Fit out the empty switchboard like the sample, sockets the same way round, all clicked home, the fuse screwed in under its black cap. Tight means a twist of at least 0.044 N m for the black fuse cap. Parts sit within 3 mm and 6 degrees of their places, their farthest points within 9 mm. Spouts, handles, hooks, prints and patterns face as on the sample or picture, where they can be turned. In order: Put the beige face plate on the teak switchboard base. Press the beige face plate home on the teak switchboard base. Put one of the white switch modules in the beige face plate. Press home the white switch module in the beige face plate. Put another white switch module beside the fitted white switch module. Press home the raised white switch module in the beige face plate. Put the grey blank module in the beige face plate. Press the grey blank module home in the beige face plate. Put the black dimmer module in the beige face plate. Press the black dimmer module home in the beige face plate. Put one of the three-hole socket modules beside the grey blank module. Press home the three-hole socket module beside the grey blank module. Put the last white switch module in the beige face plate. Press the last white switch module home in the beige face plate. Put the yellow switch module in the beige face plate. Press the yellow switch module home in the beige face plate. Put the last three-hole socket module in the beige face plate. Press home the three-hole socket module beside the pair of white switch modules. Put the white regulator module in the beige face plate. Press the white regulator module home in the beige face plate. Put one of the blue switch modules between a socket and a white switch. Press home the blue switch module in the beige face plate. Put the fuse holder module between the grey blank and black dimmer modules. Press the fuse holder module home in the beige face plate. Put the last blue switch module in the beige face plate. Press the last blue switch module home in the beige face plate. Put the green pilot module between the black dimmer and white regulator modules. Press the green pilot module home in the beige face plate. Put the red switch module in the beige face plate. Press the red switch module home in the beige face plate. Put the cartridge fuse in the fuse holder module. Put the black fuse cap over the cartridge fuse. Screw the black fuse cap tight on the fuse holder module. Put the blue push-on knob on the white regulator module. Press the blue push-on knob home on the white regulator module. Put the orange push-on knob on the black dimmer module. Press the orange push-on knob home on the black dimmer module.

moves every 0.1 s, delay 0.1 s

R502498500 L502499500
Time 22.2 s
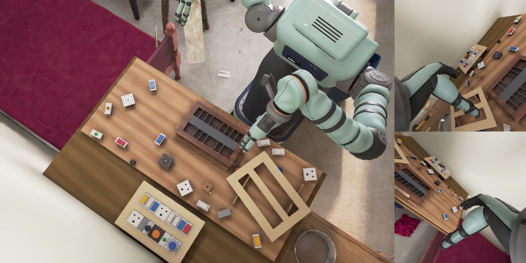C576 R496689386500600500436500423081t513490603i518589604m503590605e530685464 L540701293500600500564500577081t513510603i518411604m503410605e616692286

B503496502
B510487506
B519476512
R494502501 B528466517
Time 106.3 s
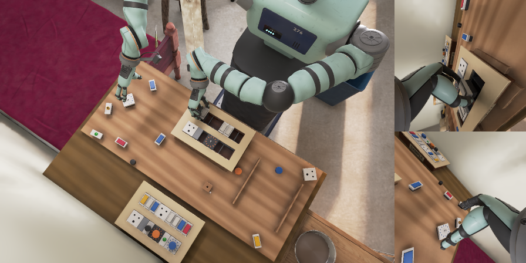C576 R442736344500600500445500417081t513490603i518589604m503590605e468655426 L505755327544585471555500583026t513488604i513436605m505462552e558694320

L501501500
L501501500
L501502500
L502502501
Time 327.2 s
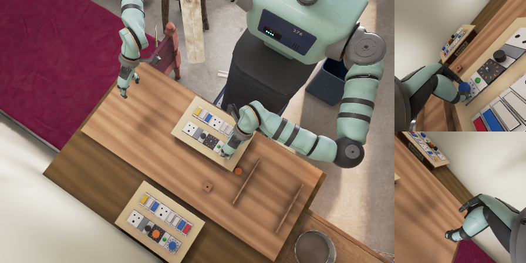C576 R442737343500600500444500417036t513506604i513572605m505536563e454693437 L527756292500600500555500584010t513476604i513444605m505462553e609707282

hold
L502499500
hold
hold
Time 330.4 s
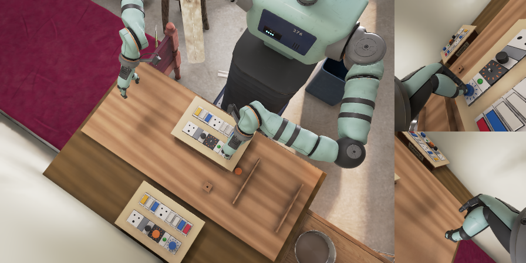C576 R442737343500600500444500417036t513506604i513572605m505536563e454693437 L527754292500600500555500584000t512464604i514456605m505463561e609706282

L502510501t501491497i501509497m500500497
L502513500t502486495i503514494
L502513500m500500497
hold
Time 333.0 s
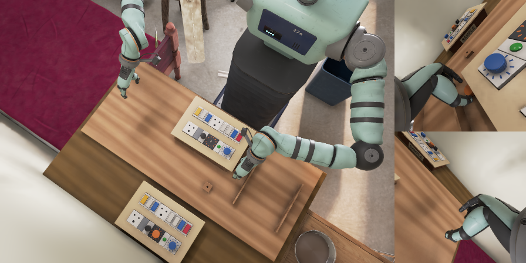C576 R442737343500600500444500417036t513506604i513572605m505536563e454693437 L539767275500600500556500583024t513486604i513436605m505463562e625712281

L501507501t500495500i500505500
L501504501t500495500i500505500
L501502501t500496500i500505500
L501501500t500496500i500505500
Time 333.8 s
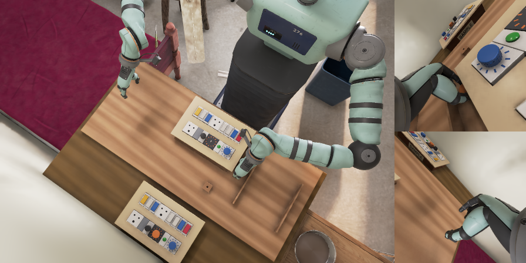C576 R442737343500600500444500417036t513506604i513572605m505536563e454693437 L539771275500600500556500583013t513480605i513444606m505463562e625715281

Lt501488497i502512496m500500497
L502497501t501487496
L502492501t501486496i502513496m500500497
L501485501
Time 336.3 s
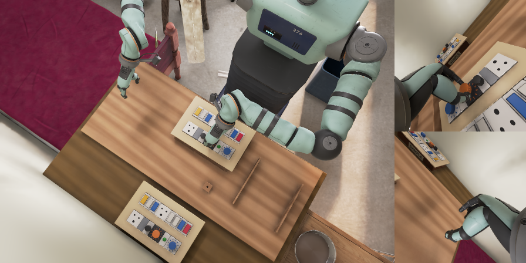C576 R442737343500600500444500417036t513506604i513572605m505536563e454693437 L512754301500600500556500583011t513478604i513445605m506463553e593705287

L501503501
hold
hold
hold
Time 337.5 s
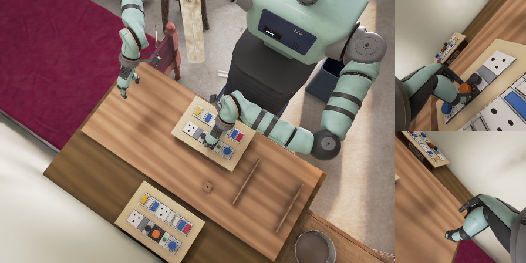C576 R442737343500600500444500417036t513506604i513572605m505536563e454693437 L512756301500600500556500583014t512480604i513443605m506463553e593707287

Li500494500m500500505
L502497501
L502493501m500500505
L502489501t500496500i500503500m500500505
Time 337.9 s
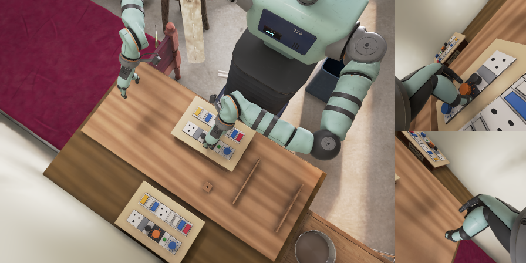C576 R442737343500600500444500417036t513506604i513572605m505536563e454693437 L512756301500600500556500583021t512484604i513437605m506464557e593707287

L502491501t500495500i500505500
L502495500
L501497500t500496500i500505500
Lt500497500i500505500
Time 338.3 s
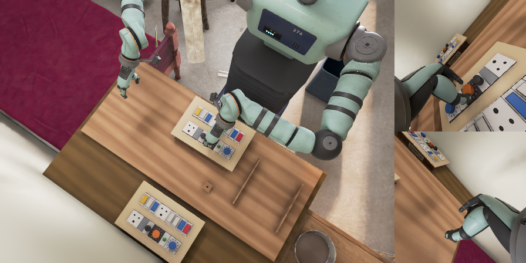C576 R442737343500600500444500417036t513506604i513572605m505536563e454693437 L513753301500600500556500583016t512480604i513441605m506464562e593705287

Lt500497500i500505500
Lt500497500i500505500
Lt500497500i500505500
Lt500497500i501505500
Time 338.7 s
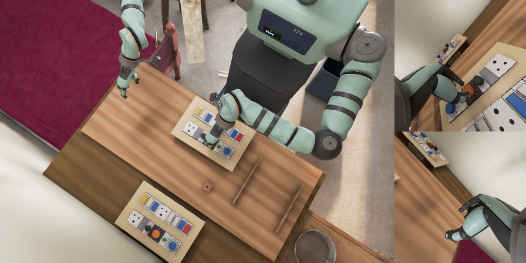C576 R442737343500600500444500417036t513506604i513572605m505536563e454693437 L512753301500600500556500583010t513477604i513446605m506464562e593705287

Lt500496500i501505500
Lt500496500i501505500
Lt500496500i500505500
Lt500496500i500505500
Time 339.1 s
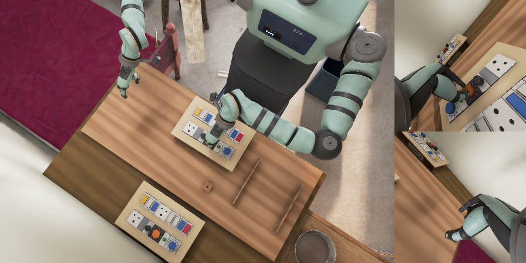C576 R442737343500600500444500417036t513506604i513572605m505536563e454693437 L512753301500600500556500583002t513473604i514452606m506464562e593705287

L502500500t500496500i501504499
L502502500t500496500
L502504500t500496500
L501506501t500496500i500501500
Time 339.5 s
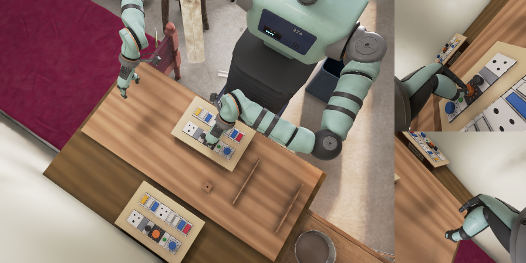C576 R442737343500600500444500417036t513506604i513572605m505536563e454693437 L513754301500600500556500583000t513469604i514457605m506464562e593705287

L501510500t500495500
L501513500t500496499
Lt501490496i501508497m500500499
L501513499t502486494i502514494m500500497
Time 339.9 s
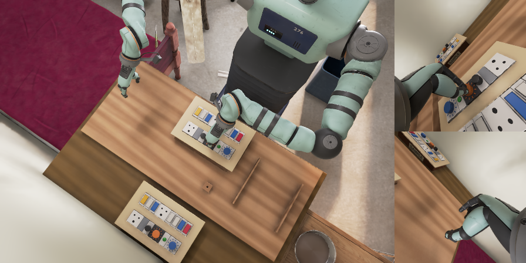C576 R442736344500600500444500417036t513506604i513572605m505536563e454693437 L513754302499600500556501583000t512466605i514457605m506464562e593706287

Lt502485495
Lm500500497
L501510497t502487496
L501499498t502501500i496498500m499500500
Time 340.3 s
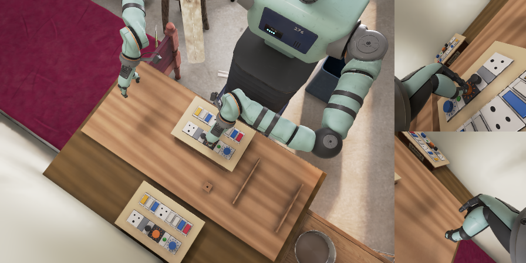C576 R442736344500600500444500417036t513506604i513572605m505536563e454693437 L513755302499600500556500583000t511464604i519461604m506463559e593706287

L502486498500500500500t501528503i495478504m500500503
L506469497t500544500i496456501m500500504
L513460495t501541498i496456498
L523462489
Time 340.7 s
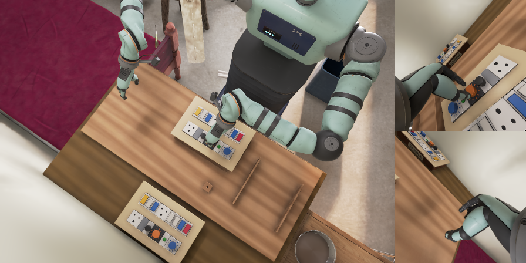C576 R441737342500600501444501417036t513506604i513572605m505536563e454693437 L513749301500600501556500583022t512486607i515439608m505464561e594702286

R503497502 L531471482i499489497
L537484474
L541494468500500500500
L543498467
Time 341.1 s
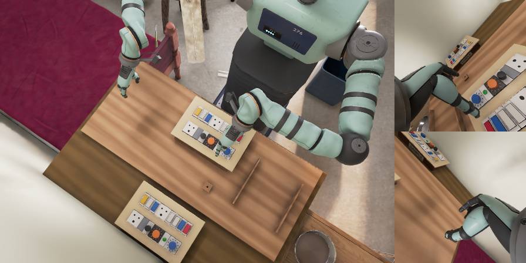C576 R442736343500600500444500417036t513506604i513572605m505536563e454693437 L525737293499600500556501583060t512510603i513411604m505463562e608695281

L544499468
L544499470
L543499470
L543499469
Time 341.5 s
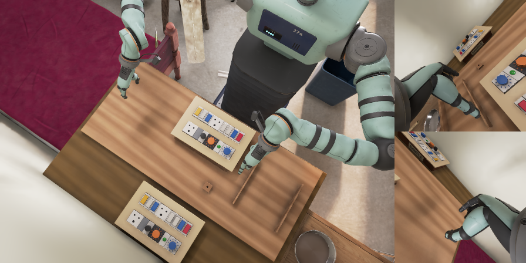C576 R442736343500600500444500417036t513506604i513572605m505536563e454693437 L544736279499600500556501583061t512511603i513411604m505463562e631695279

L543499469
L543499469
L543499469
L544499469
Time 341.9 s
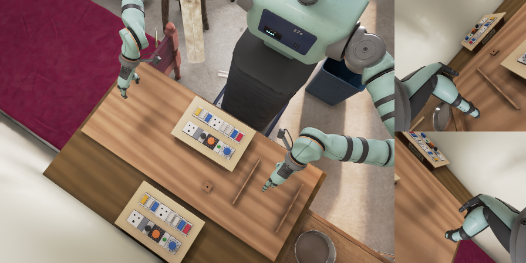C576 R442736343500600500444500417036t513506604i513572605m505536563e454693437 L563736265499600500556500583061t512511603i513411604m505463562e652694284

L543499469499499499500
L538499472
L532498477
L523499484
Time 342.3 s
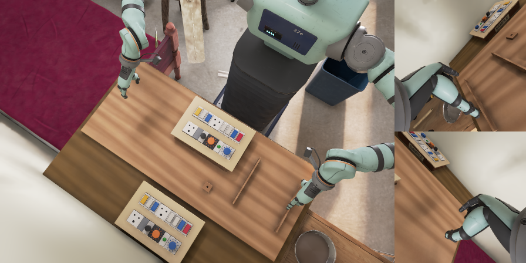C576 R442736343500600500444500417036t513506604i513572605m505536563e454693437 L581737251499600500556501583061t512511603i513411604m505463562e666690291

L514499491
L506498496
hold
hold
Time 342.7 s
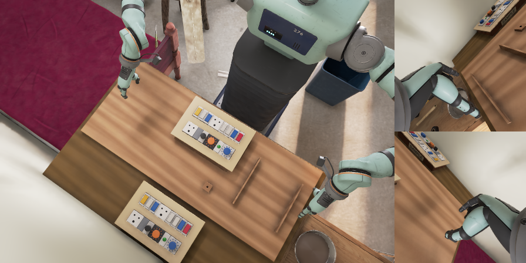C576 R442736343500600500444500417036t513506604i513572605m505536563e454693437 L588736246500600500555501583061t512511603i513411604m505463562e670688294

hold
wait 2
L500499502
hold
hold
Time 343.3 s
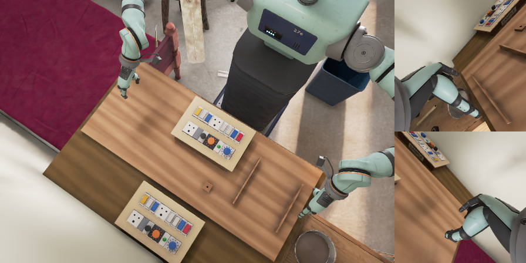C576 R442736343500600500444500417036t513506604i513572605m505536563e454693437 L588736246500600499555501583061t512511603i513411604m505463562e670688294

hold
hold
hold
hold
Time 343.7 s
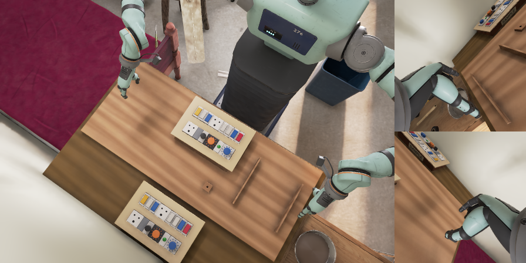C576 R442736343500600500444500417036t513506604i513572605m505536563e454693437 L588737246500600500555501583061t512511603i513411604m505463562e670688294

hold
hold
hold
hold
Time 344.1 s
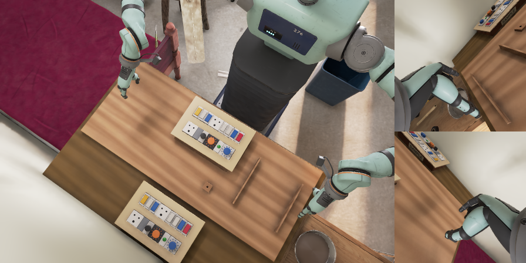C576 R442736343500600500444500417036t513506604i513572605m505536563e454693437 L588737246500600500555501583061t512511603i513411604m505463562e670688294

done
